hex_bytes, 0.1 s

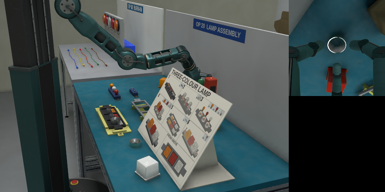R 237 552 1481, 0 100 0, -83 0 -56, 56, tips 0 -36 153, 31 18 153, -31 18 153. Base. Camera 608, 0 35 94, 100 -1 0

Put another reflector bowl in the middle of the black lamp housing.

7FC7FD8678008008009F6800800800800800800800800800800800800
